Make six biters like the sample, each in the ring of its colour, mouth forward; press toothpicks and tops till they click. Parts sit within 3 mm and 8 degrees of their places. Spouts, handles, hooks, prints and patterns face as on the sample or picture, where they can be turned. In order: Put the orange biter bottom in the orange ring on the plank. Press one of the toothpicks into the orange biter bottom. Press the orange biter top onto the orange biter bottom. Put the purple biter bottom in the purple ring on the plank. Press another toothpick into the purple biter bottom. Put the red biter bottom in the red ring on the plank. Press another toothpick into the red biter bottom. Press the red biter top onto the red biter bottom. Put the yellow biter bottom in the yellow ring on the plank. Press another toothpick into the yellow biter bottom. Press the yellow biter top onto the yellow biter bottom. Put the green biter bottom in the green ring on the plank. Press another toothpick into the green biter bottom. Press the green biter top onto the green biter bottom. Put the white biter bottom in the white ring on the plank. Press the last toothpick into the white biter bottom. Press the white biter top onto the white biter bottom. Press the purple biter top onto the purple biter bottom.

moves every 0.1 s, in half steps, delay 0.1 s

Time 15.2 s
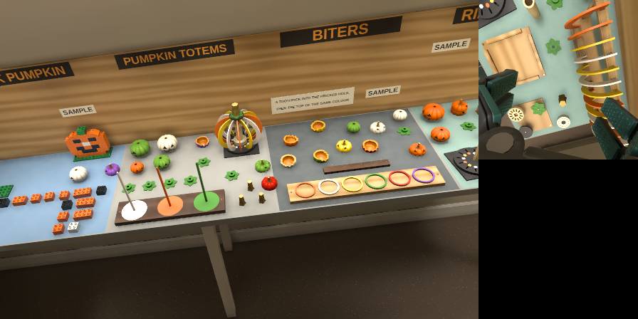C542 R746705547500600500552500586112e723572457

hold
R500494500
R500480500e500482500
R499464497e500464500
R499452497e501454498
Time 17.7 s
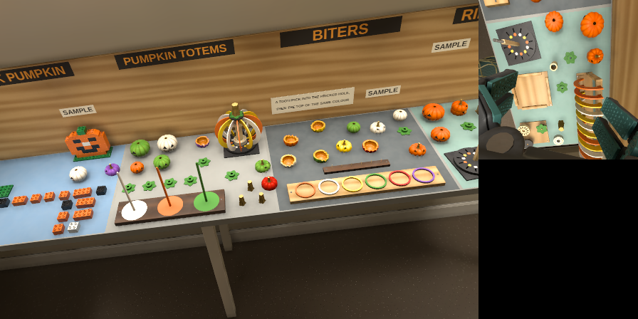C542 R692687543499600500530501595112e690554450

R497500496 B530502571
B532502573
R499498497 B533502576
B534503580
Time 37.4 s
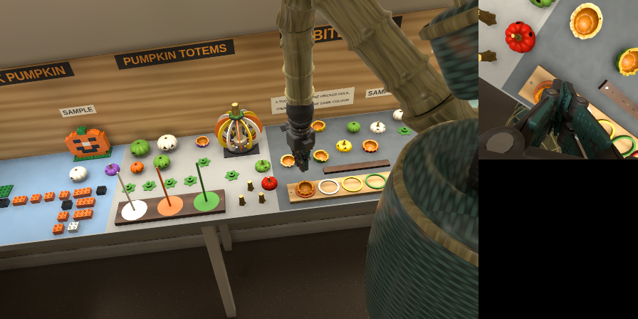C542 R524736498500600500591500541001e526565461

R501518498
R501536498
R500542500
R500536500
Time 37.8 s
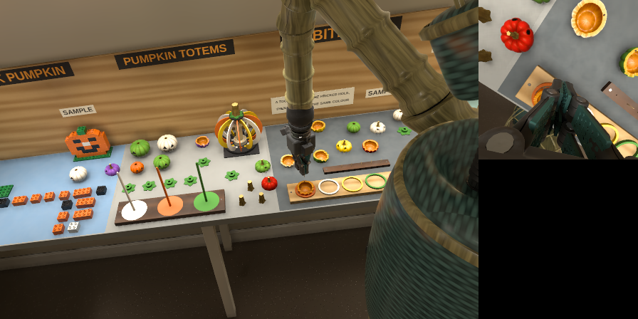C542 R524742498500600500591500541001e526569468

R501524498
R501514498
hold
R500502500
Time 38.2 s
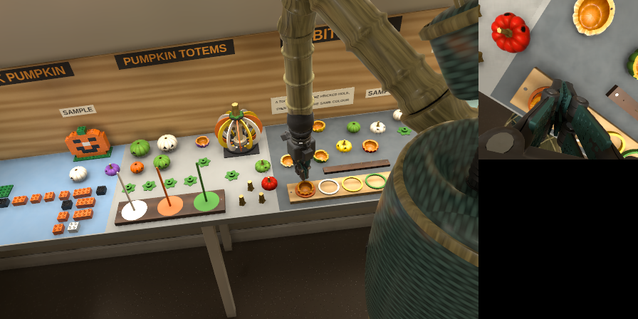C542 R524746498500600500591500541001e527572473

hold
hold
R498506499
R498514499
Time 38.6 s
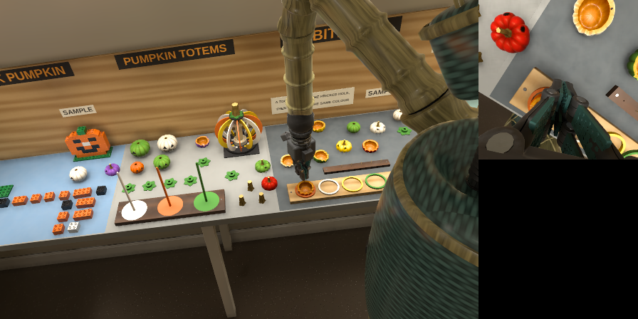C542 R524747498500600500591500541001e527572474

R500516500
R501512498
R501508498
R501508498
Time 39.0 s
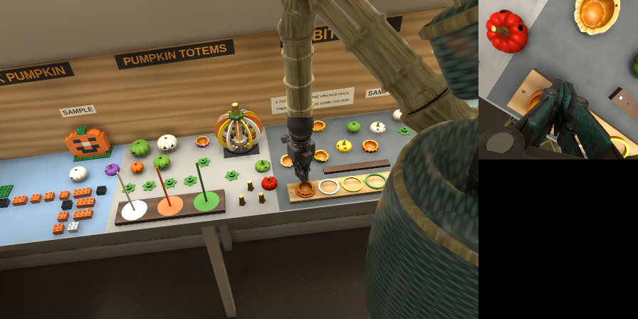C542 R524749498500600500591500541001e527574477

hold
hold
R500502500
R500498500
R500492500
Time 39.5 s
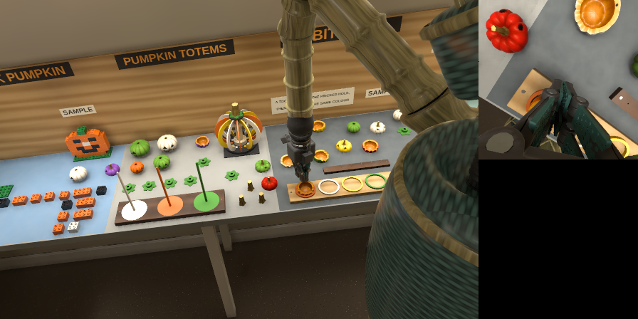C542 R524749498500600500591500541001e527574476

R500486500
R501488498
hold
hold
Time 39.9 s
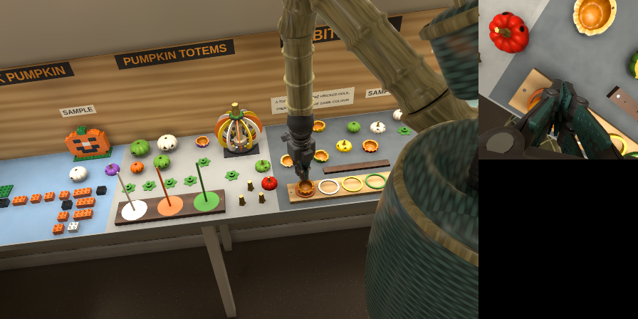C542 R524747498500600500591500541001e527572474

hold
hold
R498504499
R498508499
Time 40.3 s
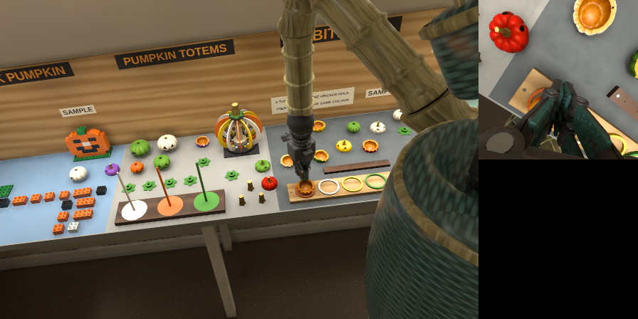C542 R524747498500600500591500541001e527572475

R500510500
R500506500500500500510
R500502500
hold
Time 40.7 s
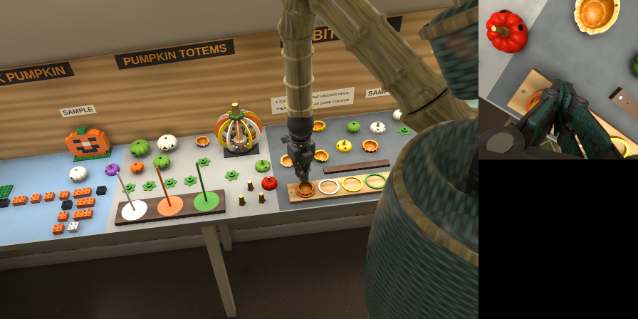C542 R524749498500600500591500541015e527574476

hold
hold
hold
R501478498
R506458501500500500540e499468456
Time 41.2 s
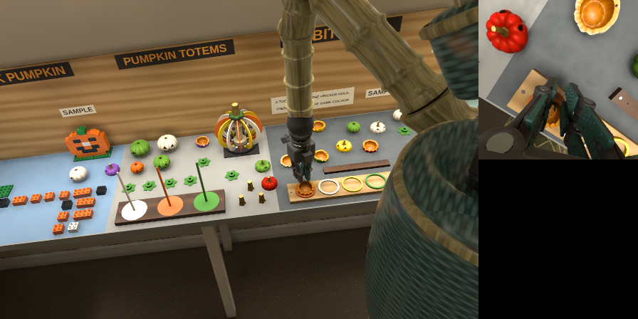C542 R524747498500600500591500541016e527572474

R538456509e527464485
R575468521e563468527
R597486531e585478561
R607498534e593488572
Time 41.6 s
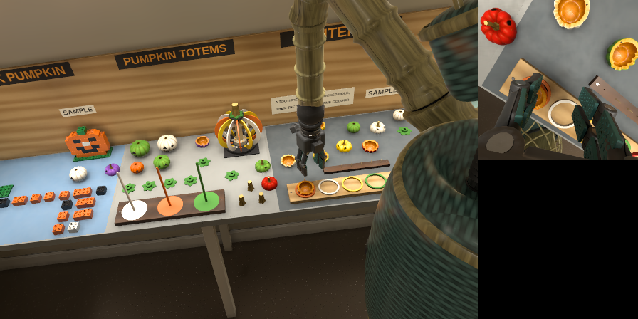C542 R538740502500600500591500541056e539565479

R605500533e597494569
R604498530e595496559
R608498532e593496551
R610500533
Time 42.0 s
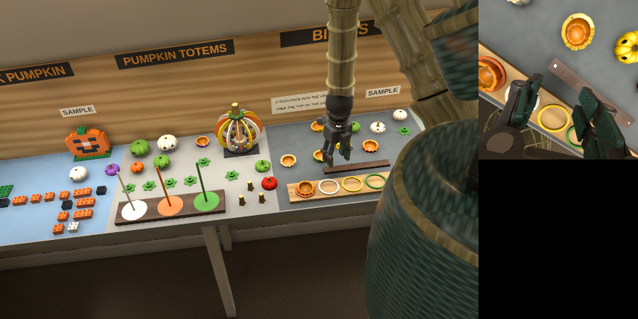C542 R561740509499600500591501541056e562564493

R610500533
R608500532
R608498532
R608498532
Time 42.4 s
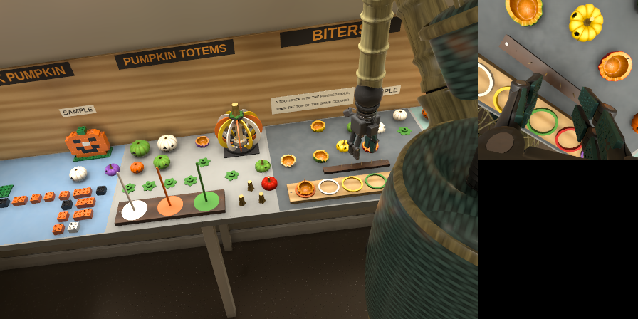C542 R585741517499600500591501541056e584564501

R607498534
R607500534
R607498534
R605498533
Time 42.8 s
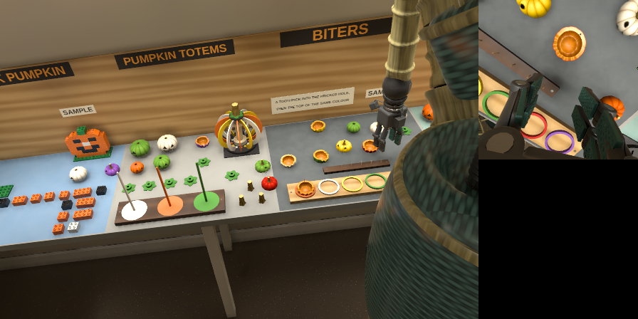C542 R608741524499600500591501541056e602565504

R605500533
R604506532e551516514
R583524527e547528523
R557538520e545538527
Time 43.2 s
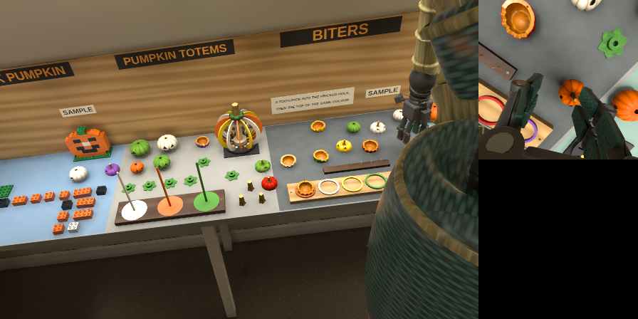C542 R629743531499600500591501541056e615569507

R529528509e526526519
Re506508506
R498496499
R497496496
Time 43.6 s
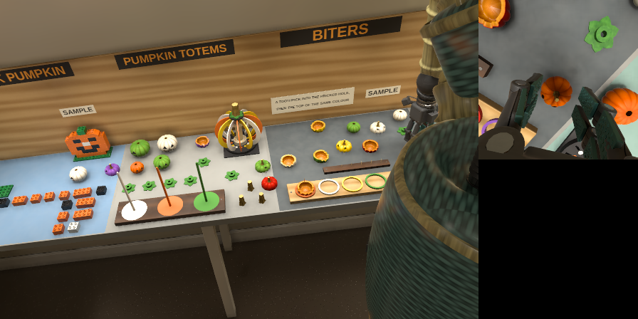C542 R634747532499600500591501541056e619572509

hold
hold
R496498498
R496498498
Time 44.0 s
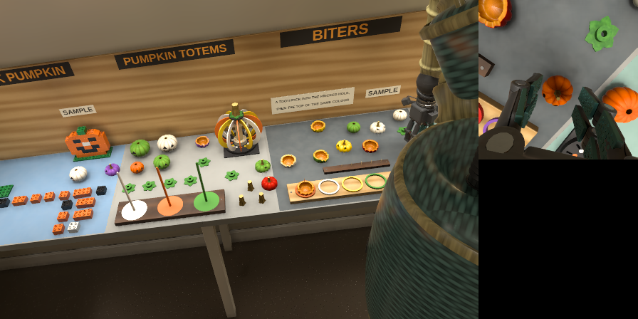C542 R633746532500600500591500541056e618572509

hold
hold
R499518506
R499536511
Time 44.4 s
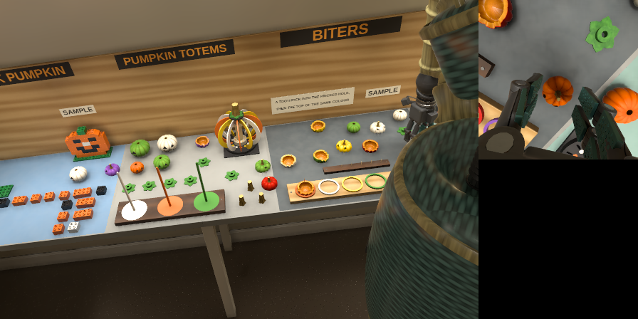C542 R633748532500600500591500541056e619573510

R501536507
R501524503
R501510498
hold
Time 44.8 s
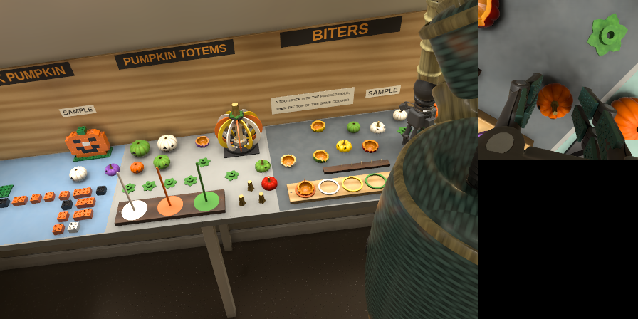C542 R633754534500600500591500541056e621578514

hold
R497496496500500500460
R497498496500500500460
R499498497500500500460
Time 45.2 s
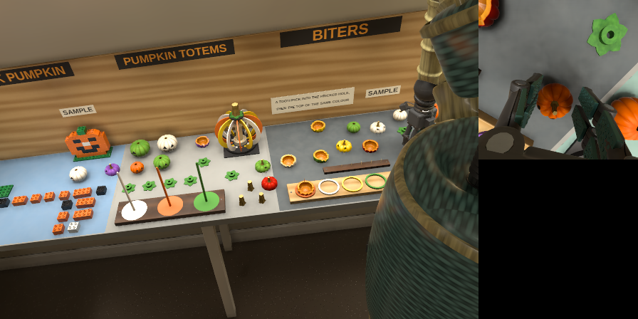C542 R633754534500600500591500541044e621578513

R500500500500500500463
hold
hold
hold
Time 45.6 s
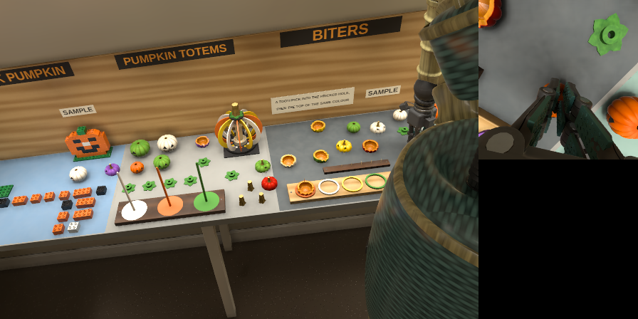C542 R633753534499600499591501541008e620578514

hold
R501478498
R498450499
R486422497
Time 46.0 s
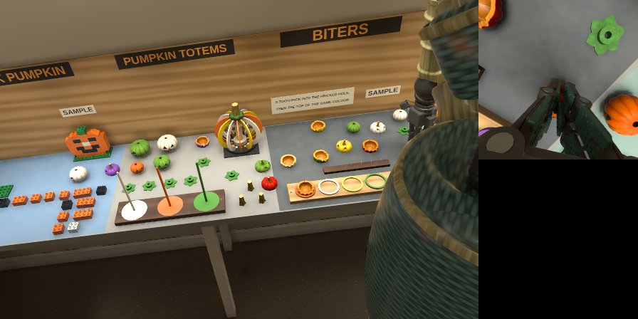C542 R633749534499600500591501541008e618574511

R467410493
R433426489
R404454484501498498500
R389480482
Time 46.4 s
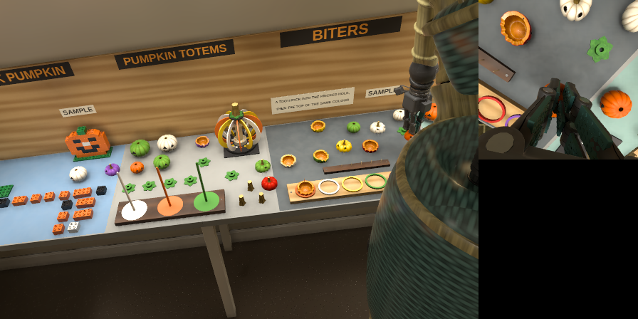C542 R620734532500600500591500542008e602561500

R388496484500496500500
R392504484
R398506487498498504500
R398506483498498504500
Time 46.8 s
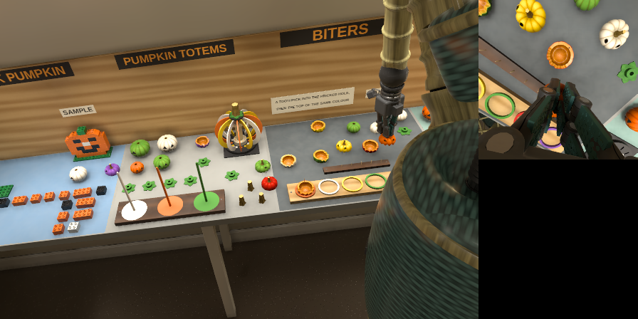C542 R596733528501600500590499543008e584561497

R392500473499496502500
R390496463e417498468
R391496458502496501500e421498466
R396498457
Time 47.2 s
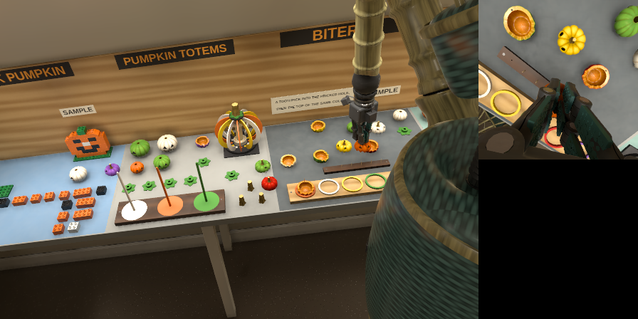C542 R573733521501600500589499546008e565560490

R400500457499498502500
R402502453499498502500
R403500449499496502500
R402496442
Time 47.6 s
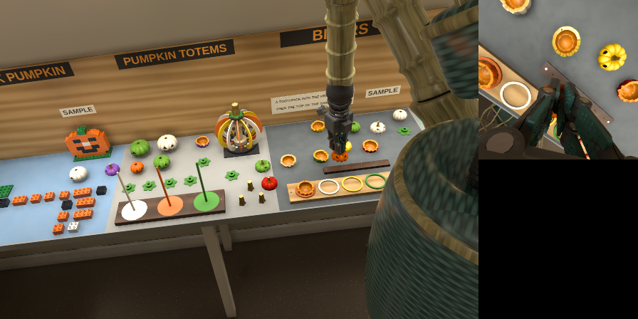C542 R551734510501600500588499548008e548560479

R406498439499498502500
R407500440499498502500e437502436
R411502442499496502500e441504438
R424510447e452510458
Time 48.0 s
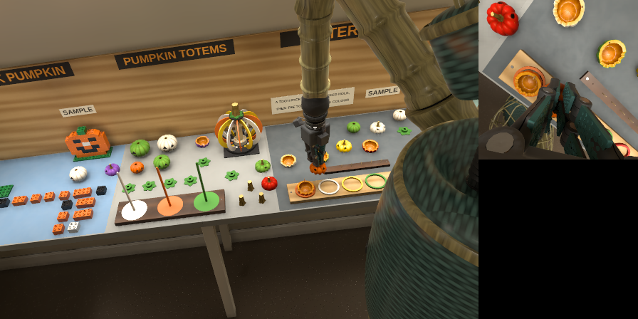C542 R531734497501600500587499550008e533561464

R442518459e467514482
R470516479e486510497
Re502502505
hold
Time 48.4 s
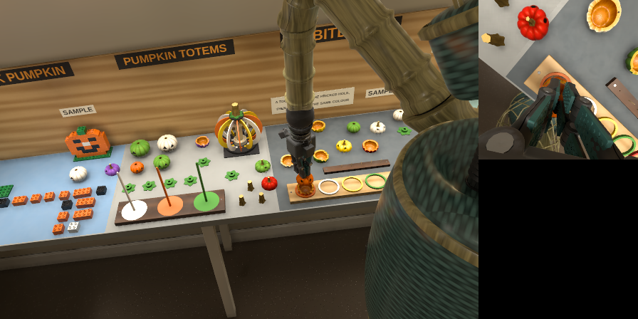C542 R524737491501600500587499550008e527563461

hold
hold
hold
R501500503
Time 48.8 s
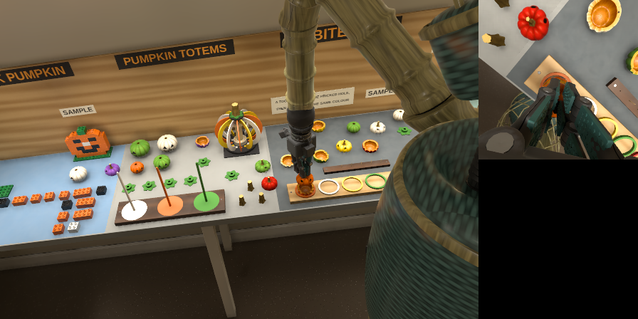C542 R524737491500600500587500550008e528563462

R503500504
hold
R502500501
hold
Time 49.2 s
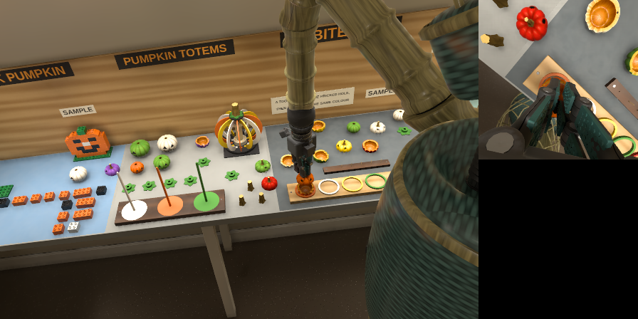C542 R524737492500600500587500550008e528563463

R500500500
R500502500503500499500
R500506496506502497500
R499512493509504496500
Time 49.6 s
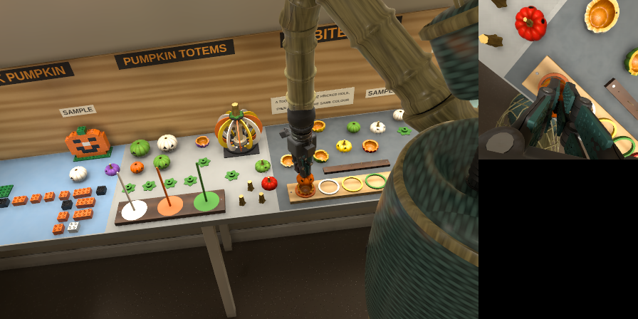C542 R524738492501600502587498549008e527564462

R498514495506502497500
R501516498
R500518500
R500520500
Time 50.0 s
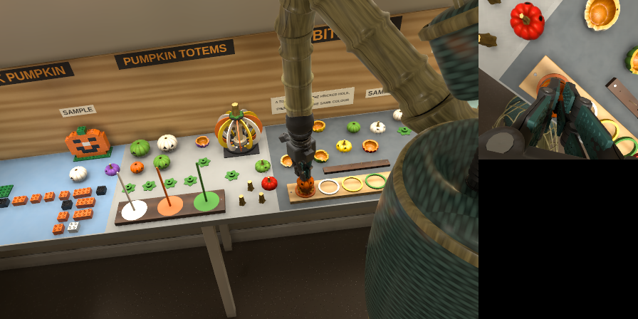C542 R524741491503600505587495548008e525567463

R498520499
R498520499
R500522500
R500526500
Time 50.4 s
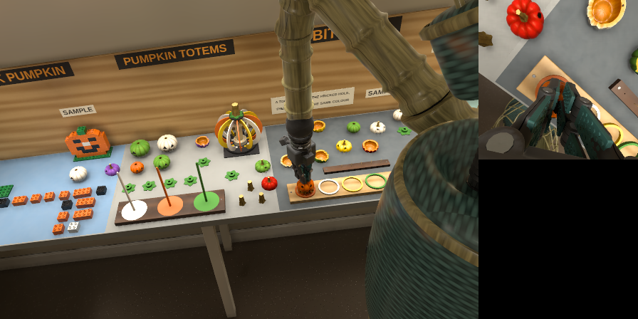C542 R524744491503600504587496548008e525569467

R500528500
hold
hold
R500510500
R500494500
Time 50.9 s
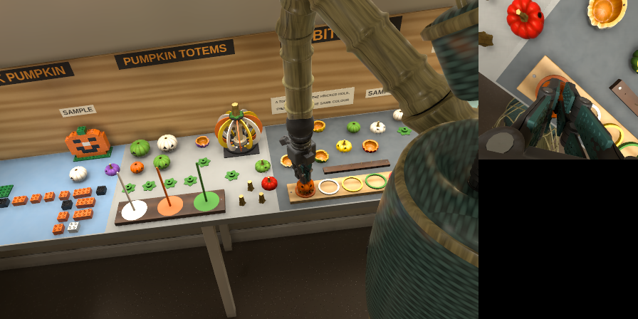C542 R524744491502600503587496548008e525569467

R498476499
R500464500e490476451
R500474500e491484466
hold
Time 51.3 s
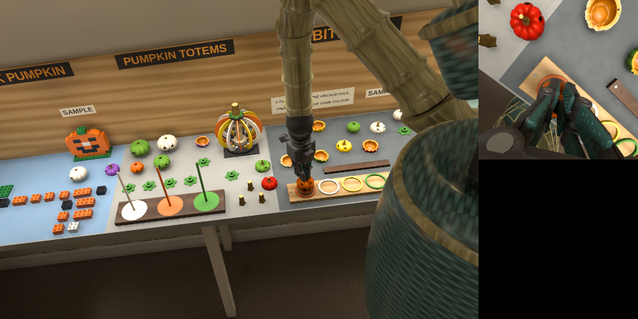C542 R524739492503600505587496548008e524565460

R497502501
hold
hold
hold
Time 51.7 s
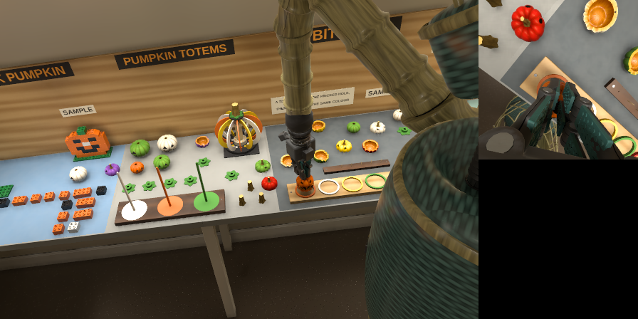C542 R524739491503600505587495548008e524565459

R500498500
R501498498
hold
R501498498
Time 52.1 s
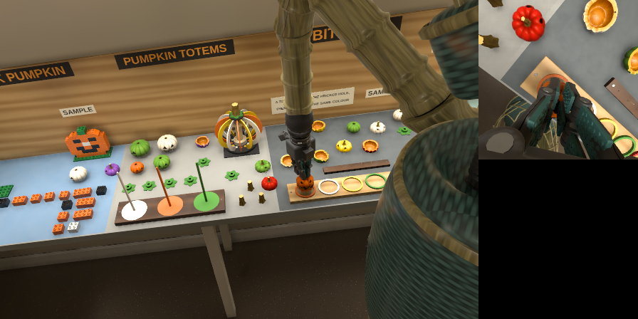C542 R524739491503600505587495548008e524565459

R500500500
hold
R501504498
R502514496
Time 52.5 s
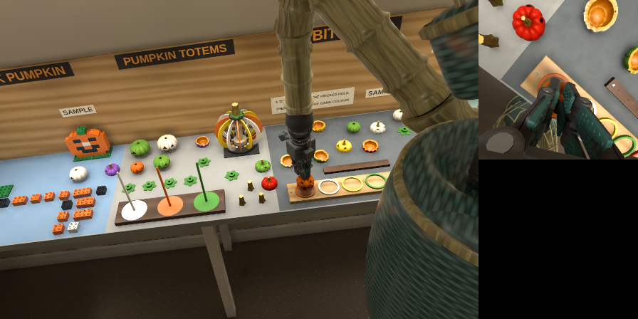C542 R524739491503600505587495548008e524565460

R502524496
R500522500
R500516500500500500516
hold
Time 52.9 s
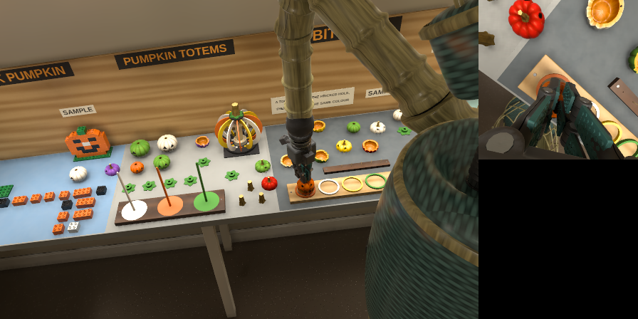C542 R524743491503600504587495548008e524568465

hold
hold
hold
hold
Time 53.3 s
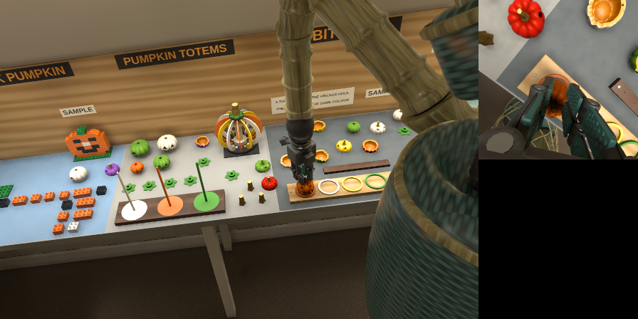C542 R524743491503600504587495548023e525568465

hold
hold
hold
R500478500
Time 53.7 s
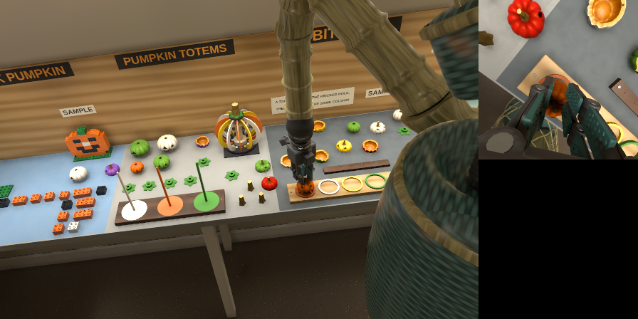C542 R524743491503600504587495548023e525568466

R494456503502502501500
R465456522502508501500
R436470547502516501540
R414476560502520501540e425534411
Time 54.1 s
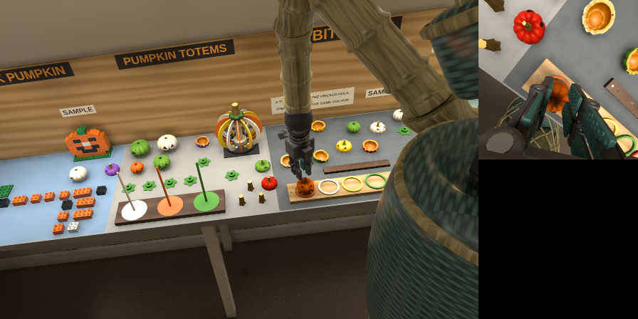C542 R519736494502600505589496545024e518566450

R408478559502520501540e430540420
R408474555503520504540e442540439
R409474553503520504540e467528473
R407476554504520502540e487518499
